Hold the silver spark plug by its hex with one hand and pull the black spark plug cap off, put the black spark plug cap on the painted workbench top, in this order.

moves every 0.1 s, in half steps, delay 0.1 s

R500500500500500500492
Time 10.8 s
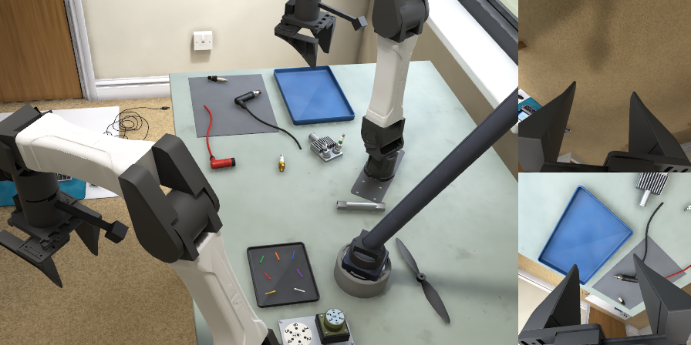C543 R547673534501600498455499411075 L440685387502600499455500411075

R496502501498506500500
R489506504496516499495
R480512508494530499500
R471518510492546498495
R465524513488558498500
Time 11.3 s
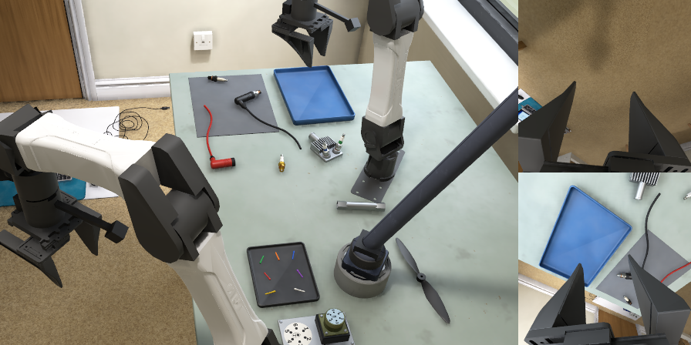C543 R543675535501600494438496421057 L440685387502600499455500411075

R460526514488564500494
R458526516488566500500
R458526516486568497495
R456528517486568497500
R456528517486570499495
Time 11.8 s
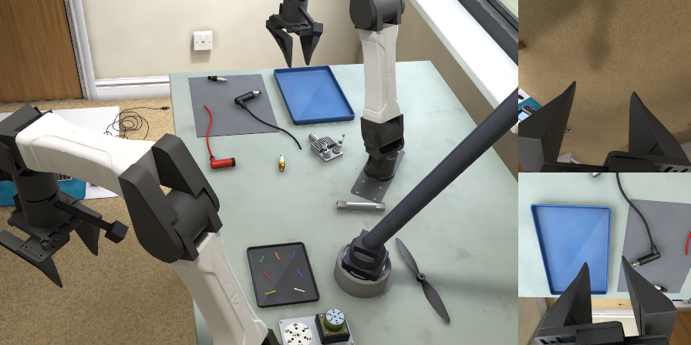C543 R533681539496599484406491468046 L440685387502600499455500411075

R454528517486568499500
R453528519486568499494
R453528519486568497500
R456526517486570497495
R458526516486566497500
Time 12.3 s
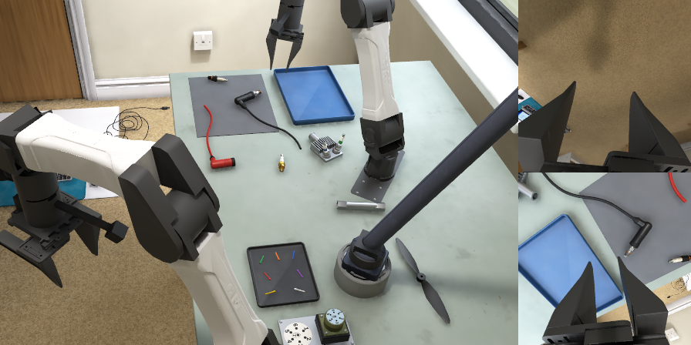C543 R522688543486596478404492526030 L439685387502600499455500411075

R460528514486564499500
R463528513488558500500
R469528510488550498500
R475528511490540498500
R480532510492534498500
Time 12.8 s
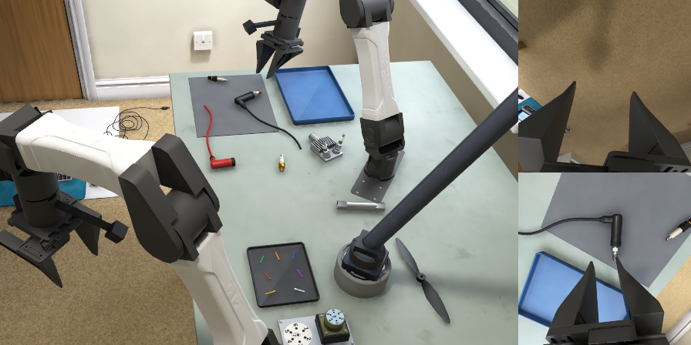C543 R513695546476594478428498569030 L440685387502600499455500411075

R484532507494526499500
R489530504496518499500
R492520500498510500500
R496512499
hold
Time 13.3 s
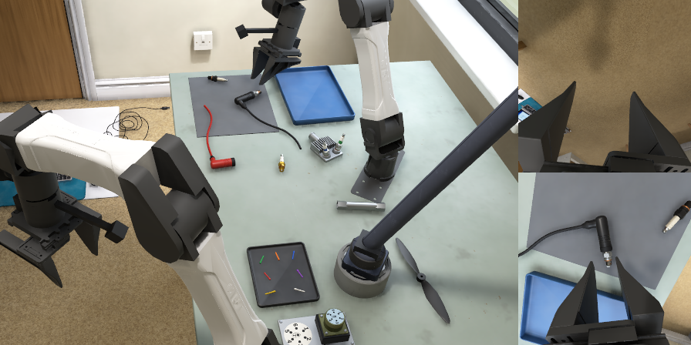C543 R511699548474594479436499577030 L440685387502600499455500411075

hold
R498506498
R498522500496502501500
R496538499494502501500
R496548499492502500500
R498546500
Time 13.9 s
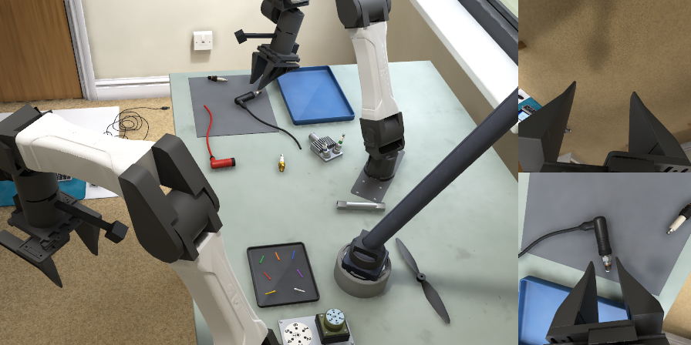C543 R511706548473593476437502577030 L440685387502600499455500411075

R500536500
R500526500
R500516500
hold
hold
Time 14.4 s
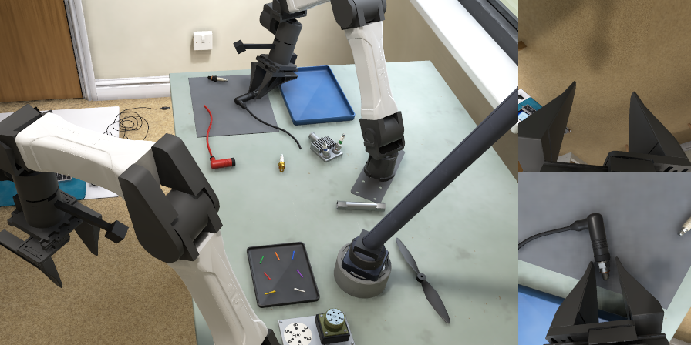C543 R510710548473593476437501577030 L440685387502600499455500411075

R504502501498500500495
R507500504498500500470
hold
hold
hold
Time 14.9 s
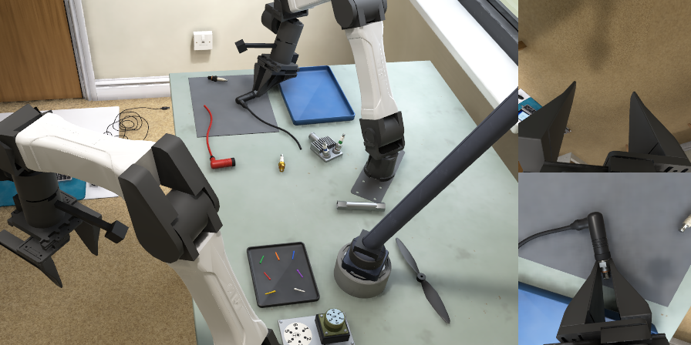C543 R511710548473593476437502577014 L440685387502600499455500411075

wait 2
R500482498 L512494513500506508495
R501460496500498502500 L527486530499516516491
R501426494502496502500 L548474553498528528500
R497396487503494505500 L563464570498536538496
R491378474505492507500 L577460581499542547500
R481378453506490509500 L582458586498544549496
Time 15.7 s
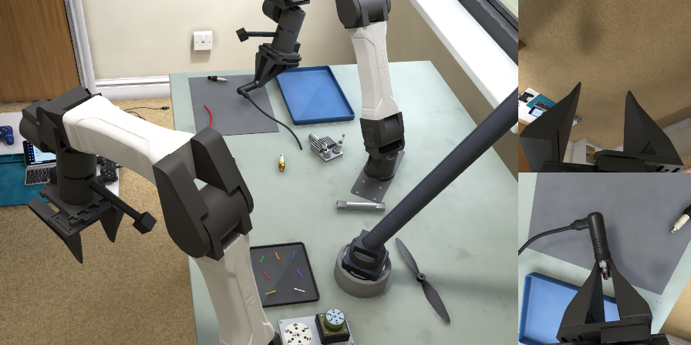C543 R512695546473593475435501576014 L450680399480598500438488422062

R468394426506486511500 L584458587496546550500
R462406408506482511500 L586456589496546550496
R459412402506482511500 L586456587496546550500
R459414400505480513500 L586454589496546550496
R464420395509476518500 L588452589497548553500
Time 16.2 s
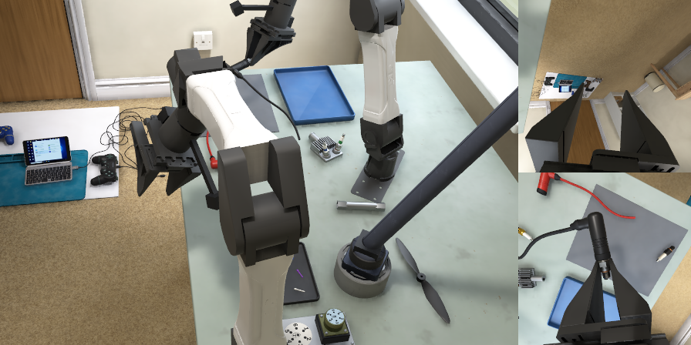C543 R503672527469592477425492566014 L471670422444582515424457451050

R472428388512468523500 L589448594497548553496
R486444387515458528500 L589450596498548551500
R497460385518448532500 L592452599498548551496
R504472391518448532500 L589456594496546548500
R504476401518452530500 L584456589497542546500
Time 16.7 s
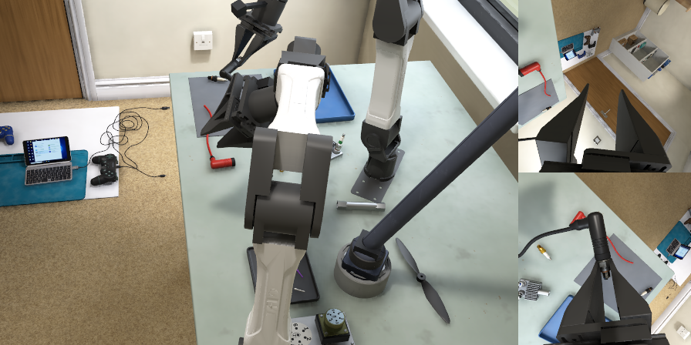C543 R498659500458587476412467535014 L493658445425552541437425482042

R505480417515458526500 L575460583498538540500
R504482431512466521500 L560466574499532533500
R502486449509474516500 L544478566499520522500
R501488465506482511500 L527488559500510512500
R502492482 L515494546
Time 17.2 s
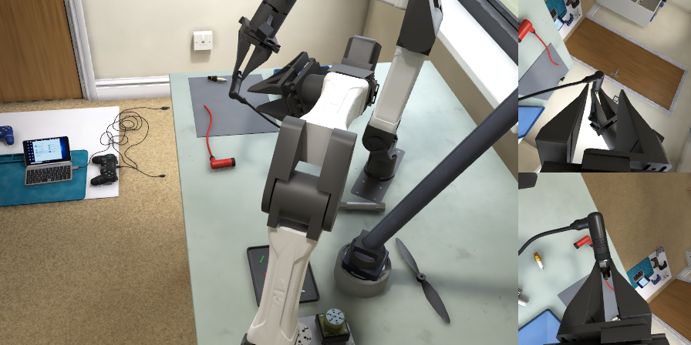C543 R499655483451583472413450503014 L508650464427532560457410496042

L510496533
R501496496499498504500
hold
hold
hold
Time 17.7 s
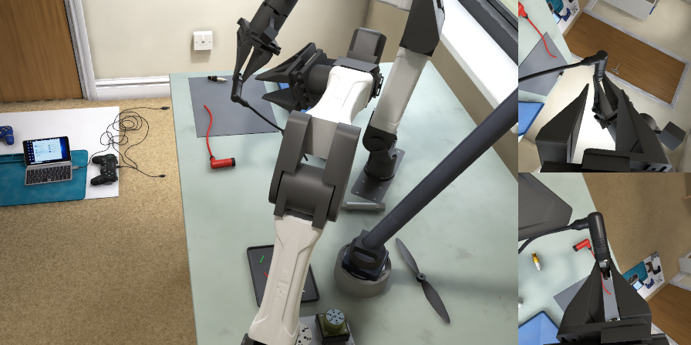C543 R499655482451582471414449501014 L509649469427532561458409496042

L489510512502502492500
L477518522507504485500
L466526528508504483500
L462528527507504485500
L465522521504502489500
L472518515
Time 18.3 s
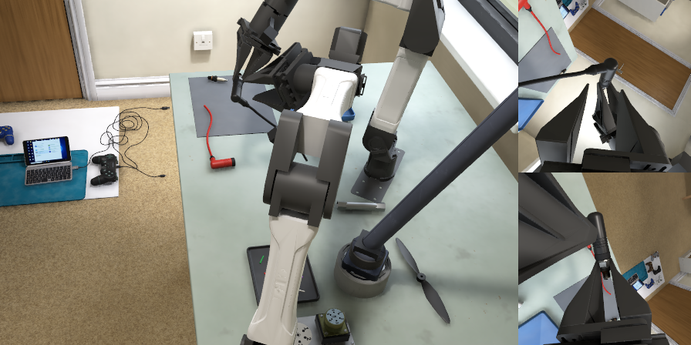C543 R499655482451582471414449501014 L503654474432536564448415494042

L480512510
L484514507
hold
L495510503
hold
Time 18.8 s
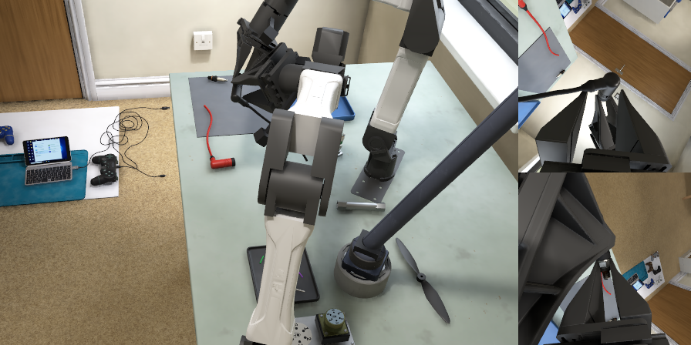C543 R499655482451582471414449501014 L499656476433537564447416493042

hold
L498500502498500500488
L496494501498500500460
L498494502500502500460
hold
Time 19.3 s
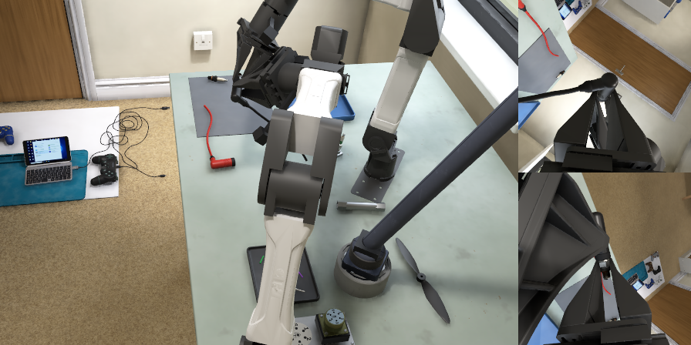C543 R499655482451582471414449501014 L499655476433537564447416493018

hold
R498494500502500502500 L496500497498498502500
R491498525510506502500 L486502479490492510500
R483504554522516501500 L470504457481486521500
R477506583533524499500 L456504434471476531500
R472510615544532497500 L451504412463470541500
R470512645556540497500 L442498392455462548500
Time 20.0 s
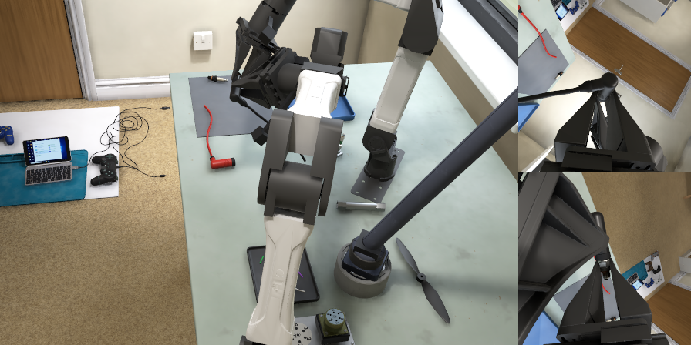C543 R498655483452584473413451501014 L498655475431535563451413494018

R467514673566548499500 L434494374450454555500
R465510689571552500500 L432486366447450559500
R467512701576556499500 L431480357446446562500
R468510708578556500500 L429476357446444562500
R477504661559544500500 L446468393461458549500
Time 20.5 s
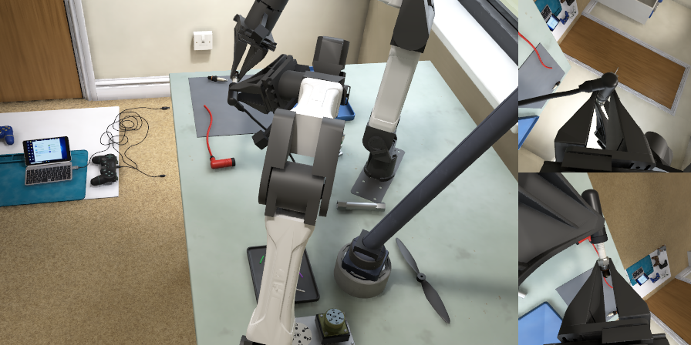C543 R496657499454589497411455506013 L492656465416527547470405502018

L476464446484478527500
R489498524514506501500
hold
hold
hold
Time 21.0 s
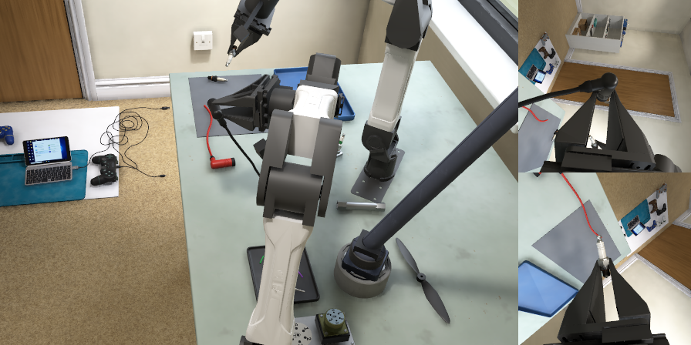C543 R495658512458589518411456509013 L488654456408518534484402510018

hold
hold
hold
hold
hold
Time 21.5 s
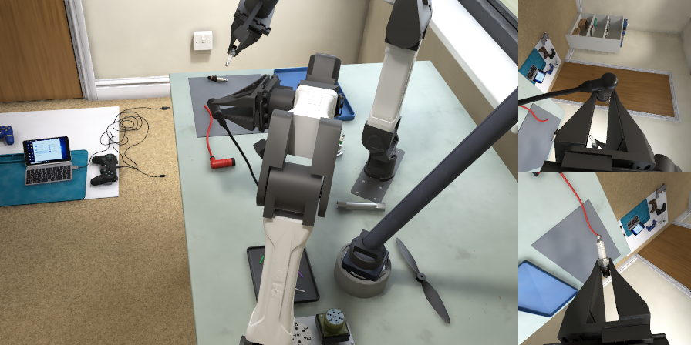C543 R495658512458589518411455509013 L488654456408518534484402510018

hold
R495506515498506502500 L499498494505496495500
R500522529492514498500 L502514492509496486500
R512544543483522494500 L505538497517494469500
R521564555474530488500 L511560498521492457500
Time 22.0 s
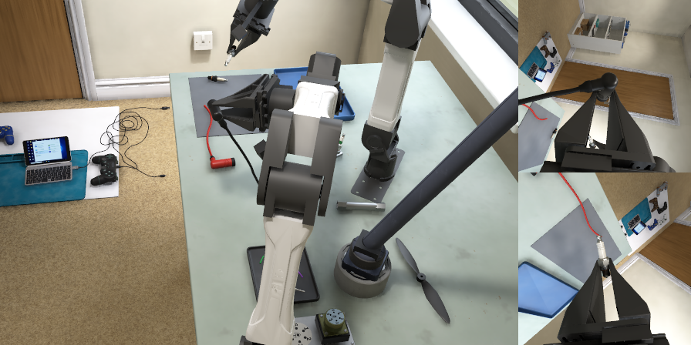C543 R495660515459590517411457516013 L488656455409523533477403505018

R527578567466538485500 L515576499523490448500
R530586573462542484500 L517584497526488442500
R534588574460544486500 L516584499529488439500
R534588572460544486500 L518584502529490439500
R531590570462542486500 L518582500529490441500
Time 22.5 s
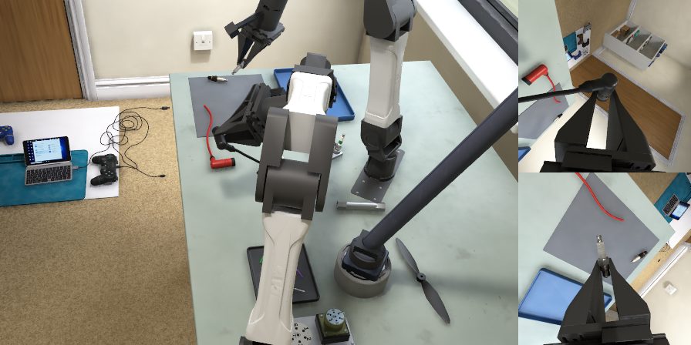C543 R503680533474596501419478555013 L492675456425556535435426482018

R529592565464538485500 L518578502531490441500
R521586547474528488500 L518580504530490445500
R513578527483518494500 L518586504527492450500
R507564516490510498500 L514586503520494463500
R503554507494506499500 L505576503512496480500
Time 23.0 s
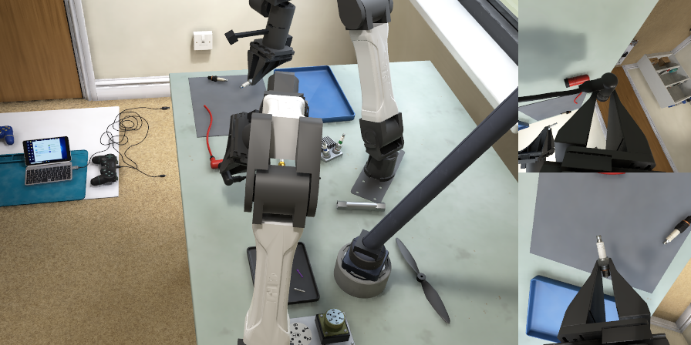C543 R508701545480597485435499576013 L497698456454577545412469464018

R501544504496504499500 L501558504508498489500
R502536502496504499500 L501548504506498493500
R502528502 L500540500503498495500
R502520500496502499500 L500532498501498496500
R502512500 L500520498
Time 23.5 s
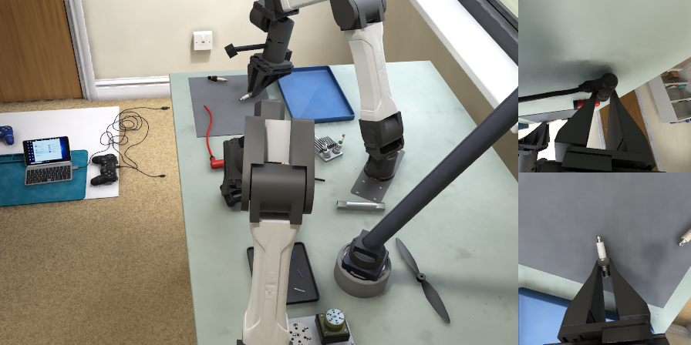C543 R508710546481597483436501577013 L497709457460577550411478461018

hold
R500506500 L498520491496500497500
hold
hold
R500506500498502500517 L500522490495498497517
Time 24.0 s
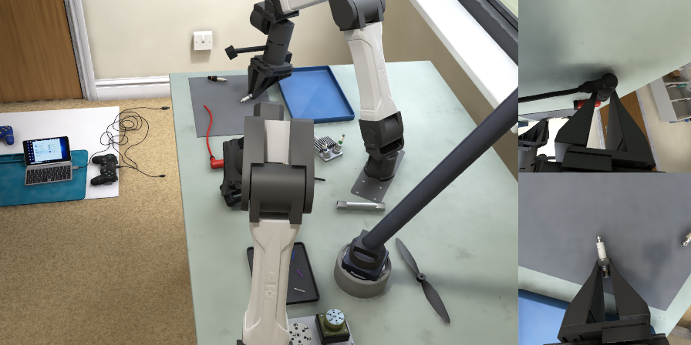C543 R508710546481597483437501577013 L497709458460576551410479461018

hold
R502506502
L506520493
R494504507 L506518493
R494494507 L504510493
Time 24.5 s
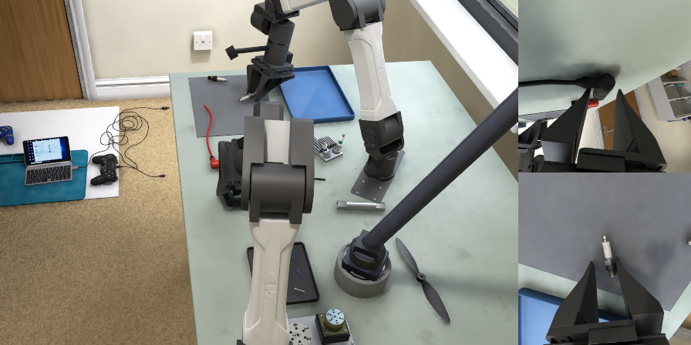C543 R509710545482596481437503577030 L497709457458576550411478460035

R496480509 L508494491
R500460510 L511470486
R502438511502500502540 L511444486499502496539
R504422511504500503540 L517424489
R506418509504500503537 L520418490
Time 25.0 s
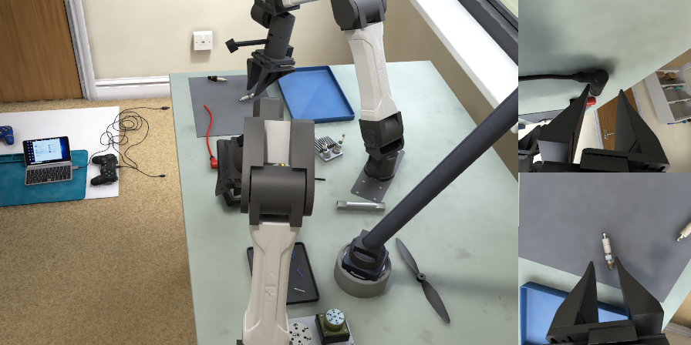C543 R509702546482596481437503578049 L498703454459578548411478461061

R507434506 L518432490
R505454505500500500500 L514454491
R502474502 L507476493
hold
hold
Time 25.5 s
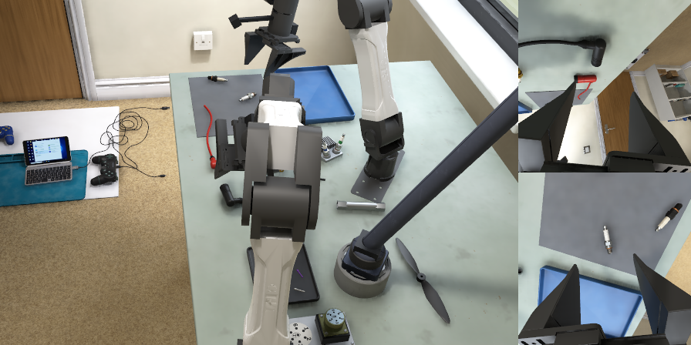C543 R510690547481596482437502578075 L501692452461578549410479461074

hold
hold
hold
hold
hold
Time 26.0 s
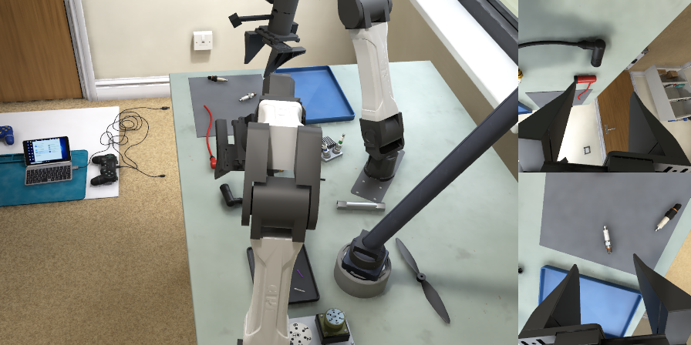C543 R510690547481596482437502578075 L501692452461578548410479461074

hold
hold
